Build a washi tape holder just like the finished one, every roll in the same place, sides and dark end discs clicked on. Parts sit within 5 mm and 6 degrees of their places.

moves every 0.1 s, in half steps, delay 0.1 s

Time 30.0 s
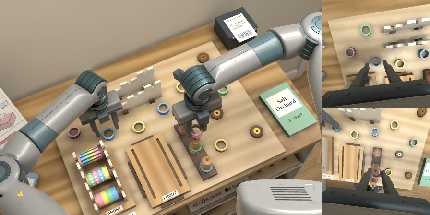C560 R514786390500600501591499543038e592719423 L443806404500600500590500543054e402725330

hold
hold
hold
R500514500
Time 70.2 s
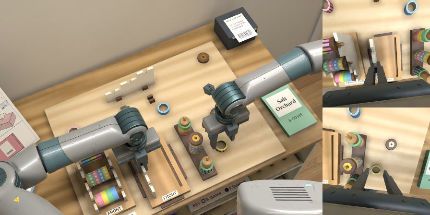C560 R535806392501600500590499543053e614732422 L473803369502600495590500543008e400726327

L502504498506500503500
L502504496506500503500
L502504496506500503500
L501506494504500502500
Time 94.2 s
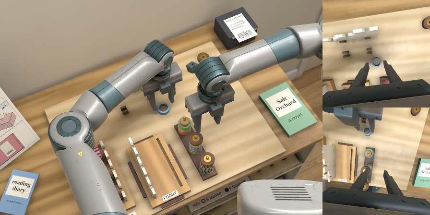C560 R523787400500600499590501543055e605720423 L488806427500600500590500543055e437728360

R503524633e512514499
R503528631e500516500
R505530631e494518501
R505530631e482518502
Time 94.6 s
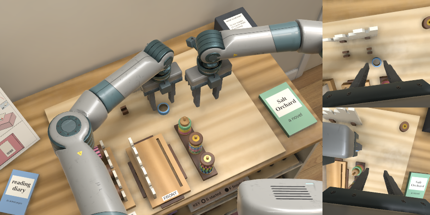C560 R523791424500600499590501543055e609722423 L488806427500600500590500543055e438728360

R503532631
R501534629
R501536629
R501534629
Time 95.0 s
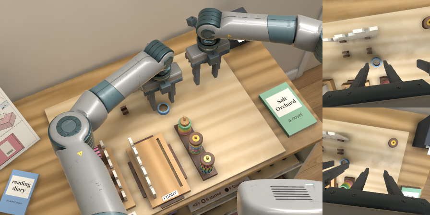C560 R524797448500600498590501543055e606726423 L488806427500600500590500543055e437728360

R502536623
R502534615
R500528588504498498500
R499520562
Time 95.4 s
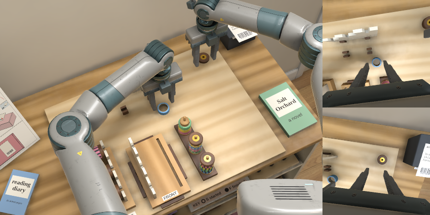C560 R525803471499600498590501543055e596729423 L488806427500600500590500543055e437728360

R497512534
R498506518
R497500506502500500500
hold
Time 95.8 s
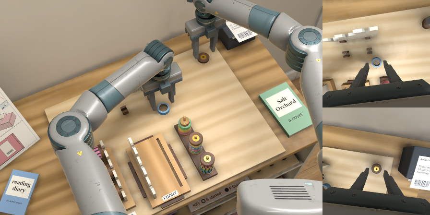C560 R525806480500600499590500543055e589731423 L488806427500600500590500543055e437728360

R498498498
hold
hold
L500514496
L502528496500502500500
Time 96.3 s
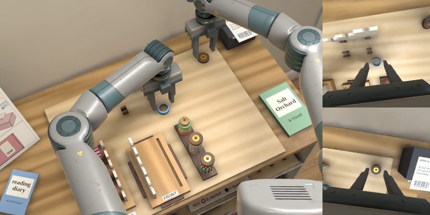C560 R525806480500600499590500543055e588731423 L488806427500600500590500543055e437728360

L502540496
L502538496e506520501
L500530496
L500518496
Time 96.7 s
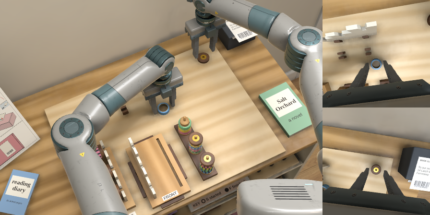C560 R525806480500600500590500543055e588731423 L489813427500600500591500542055e438732360

hold
hold
hold
L498498498502500500482
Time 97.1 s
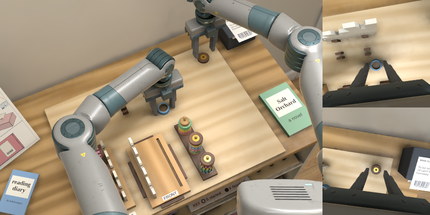C560 R525806480500600500590500543055e588731423 L489815427500600500591500542055e438733360

hold
hold
hold
L500490498500500500497
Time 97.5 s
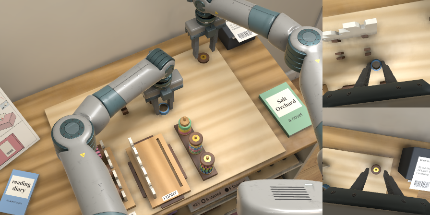C560 R525806480500600500590500543055e588731423 L489815427500600500591500542039e438733360

L500478498
L503454494
L507428487
L516408475
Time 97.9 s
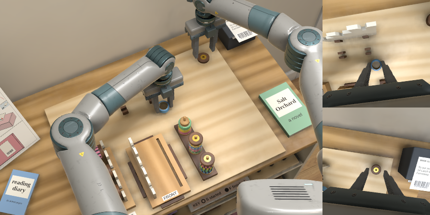C560 R525806480500600499590500543055e588731423 L489810427500600500591500543039e438731360

L527398462e494440497
L541404447
L552416436
L556434429
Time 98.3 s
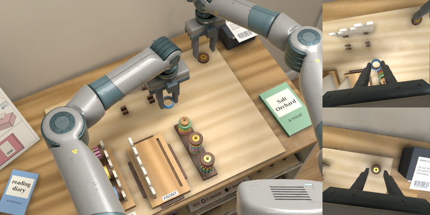C560 R525806480500600500590500543055e588731423 L495793420500600501591500542039e436720359

L554454428
L545476438
L534492453
L523502470
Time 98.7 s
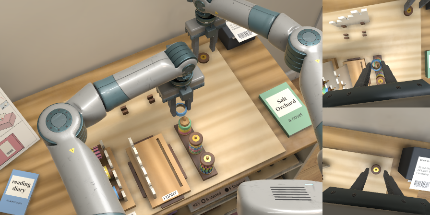C560 R525806480500600500590500543055e588731423 L504785409499600501591500543039e436715358

L511504483
L505504490
L503500494
hold
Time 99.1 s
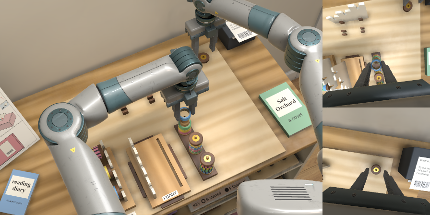C560 R525806480500600500590500543055e588731423 L506786406500600500591500543039e436715359

hold
hold
L498510498
L498524496
L498542496e500524502
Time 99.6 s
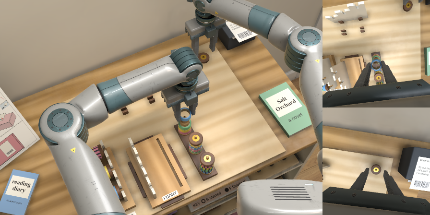C560 R525806480500600500590500543055e588731423 L507787406500600500591500542039e436716359

L498550496e500530502
L500546498e502526502
L500534498
L500520498
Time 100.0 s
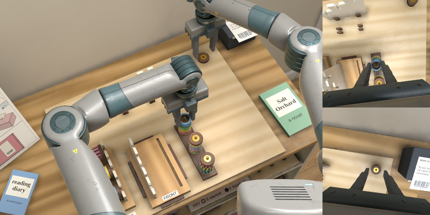C560 R525807480500600500590500543055e588731423 L506796406500600500591500542039e436720359

L498510496500500500515
L498506496
hold
hold
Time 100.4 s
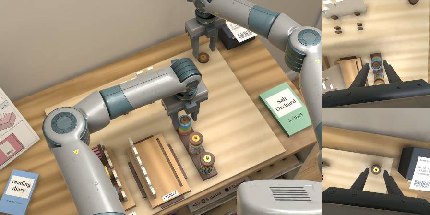C560 R525806480500600500590500543055e588732423 L506798406500600500591500542054e436721359

R500500498 L500496498
R500512496 L500484498500502500500
R498526496 L498468498500506500500
R499536494502502500500 L494454503500518500500
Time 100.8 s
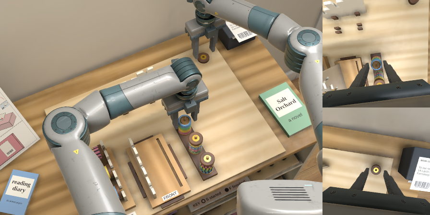C560 R525808480500600499590500543055e588732423 L506797406500600500591500542054e436721359

R498536496 L487448509500530500500
R500528496 L476450518500540500500
R500518496 L468458523500544500497
L459466531500546500500
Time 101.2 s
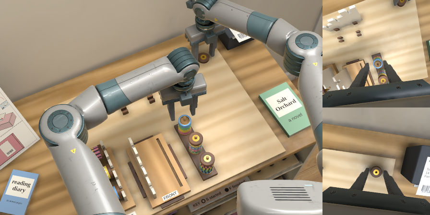C560 R525814480500600500591500542055e588736423 L504788408500600500597500524052e436717358

R498502496500500500472 L455472534502546500496
L453478536502546500500
L453484538500546500496e496494498
L451490538500546500500
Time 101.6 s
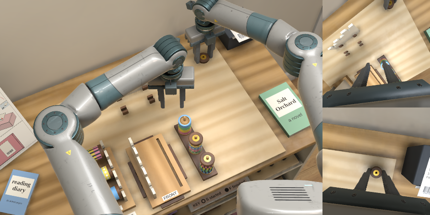C560 R525815480500600500591500542042e588736423 L496784415500600500600500495043e433716357

R500494498 L451492538500546500495
R500482498 L451496538502546500500
R499464494 L451498538502546500496
R492438473 L453500538502546500500
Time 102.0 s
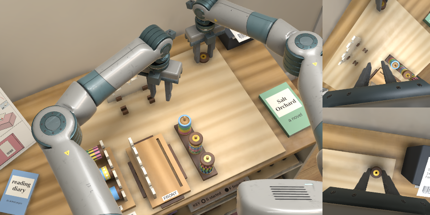C560 R525814480500600500591500542042e588736423 L487783422500600500594500467034e433715357

R486420447 L453502538502544500495
R479416420 L453502538502544502500
R474422401 L453506538500546502500
R469434389 L453508538500546500500
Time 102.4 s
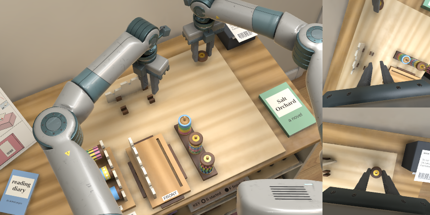C560 R522801471500600501591500542042e593729423 L479784430500600500581500442029e433717357

R468442385 L453512538500546500500
R466448381e502470500 L453512538502546500500e521508514
R466452381 L453514536502546502500
R466456377 L453516534502544500500
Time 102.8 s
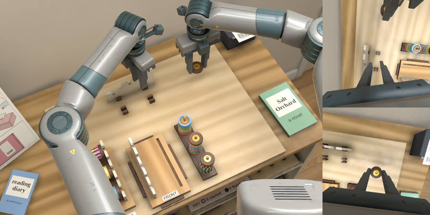C560 R516791451500600501591500542042e598723424 L470786437500600499561499421029e435719359

R466458377 L457518532502540500500
R464462377 L461520531502526500500
R464466377 L468518525
R466472381 L479514516
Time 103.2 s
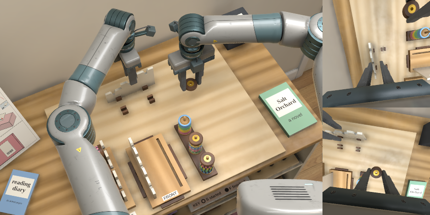C560 R511784429500600501591500542042e597719423 L462790443501600499543499410029e439721361

R469478391 L487506509
R477488414 L494502503
R485494441
R491500467
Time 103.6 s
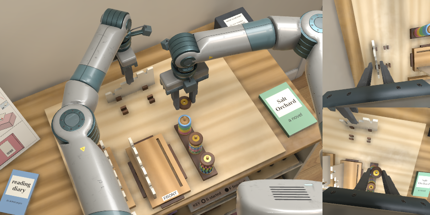C560 R506780412500600501591500542042e590716423 L460791445500600500543500410029e441722362

R495504484
R499504492 L500498496
hold
hold
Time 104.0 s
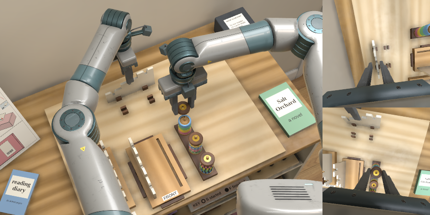C560 R505781409500600500591500542042e589717423 L460791446500600500543500410029e441723362

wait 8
R503512488 L502496496
R506526482
R508540481
R505542486e498520500 L500498496
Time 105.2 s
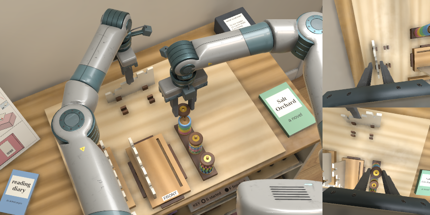C560 R505783407500600500590500543042e589718423 L460791445500600500543500410029e441722362

R503540492e500520500 Le508500505
R500534496
R500530498
R500534496
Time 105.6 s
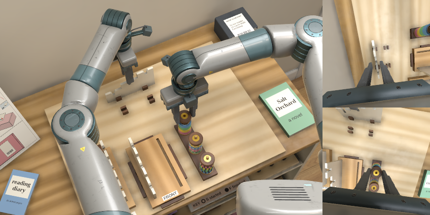C560 R506790406500600500591500543042e589721423 L460791445500600500543500410029e441722362

R500530498
R500524498
hold
hold
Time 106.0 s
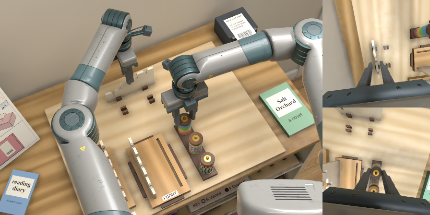C560 R506795406500600500591500542042e589724423 L460791445500600500543500410029e441722362

hold
R500506496
R500496496
R500492496
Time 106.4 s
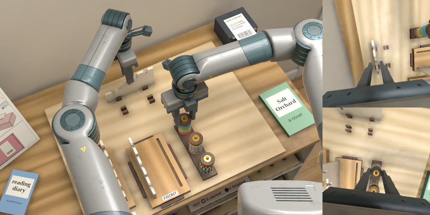C560 R506795406500600501591500542042e589724423 L460791445500600500543500410029e442722362

hold
hold
hold
hold
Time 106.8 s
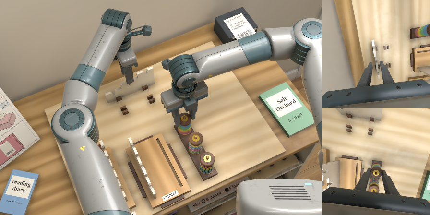C560 R506794406500600500591500543042e589724423 L460791445500600500543500410029e441722362

hold
R500498498 L500512496500500500497
R500500498 L500528496
R500502498 L503554494500500500495
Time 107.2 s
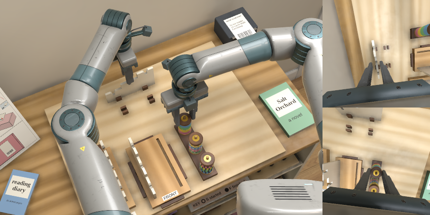C560 R506794406500600500591500543042e589724423 L460792445500600500543500410026e441722362

R500504498 L502570496502502500500
L502566496
R500500498500500498514 L500550496
L500530496
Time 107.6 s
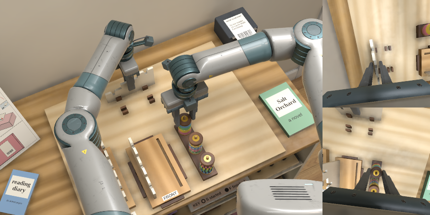C560 R506795406500600500591500542042e589724423 L461804445500600500542500409022e441729362

R500500498500500500500 L498518496
hold
hold
hold
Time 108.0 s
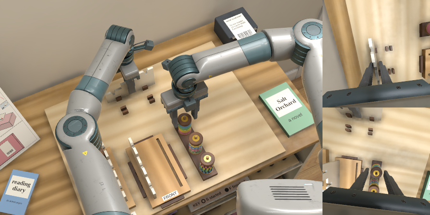C560 R506795406500600500591500542056e589724423 L460807445500600500542500409022e441732361

L502496496500500500478
hold
hold
L500498498
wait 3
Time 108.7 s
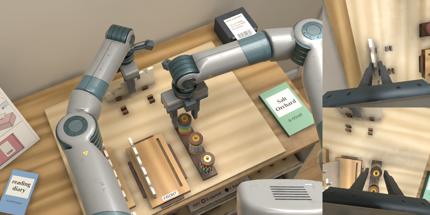C560 R506795406500600500591500542056e589724423 L461807445500600500542500409017e442732362

hold
R500490496 L500490496
R500476496 L500474496
R512454505 L503454490500492500500
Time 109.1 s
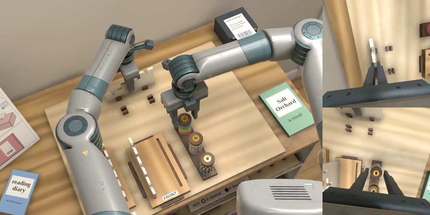C560 R506794406500600500591500543056e589724423 L460807445500600500542500409008e441731362

R531432519 L508440479500480500500e486466497
R553422535 L515442461498466502500
R574426546 L525448446498458502500
R586442555498500500500e583472495 L530462434498456500500
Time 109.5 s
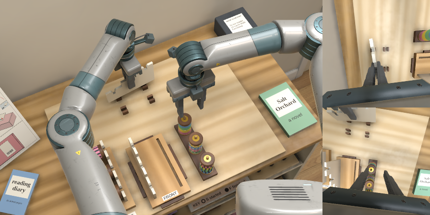C560 R512783410500600500591500543056e595719423 L462797441499600500554501416008e438726360

R587460558e587478491 L532474428496456500500
R572478548e569492492 L532484426496456498500
R553492535e551502492 L535490425496456500500
R532500521 L535490425498454500500
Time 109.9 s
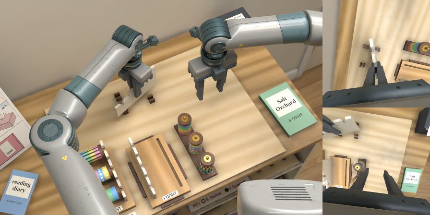C560 R527777420500600499591501542056e611714422 L468793429499600499575500434008e429722355

R515504509 L535492425498454500500
R506504503 L535496425498454498500
R500502498 L535498425496456498500e475498482
Re494504501 L535500425496456500500e477500484
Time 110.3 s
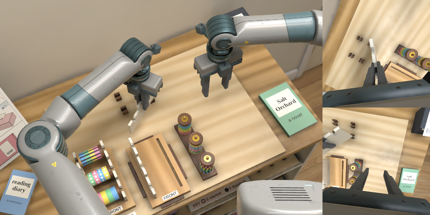C560 R530777423500600499591501543056e615715421 L474792416499600498591500458008e423721351

L537500425496456500500e483498487
L535504423496454500500e481504484
L535502425498454500500e487502489
L535504425498454500500e487502489
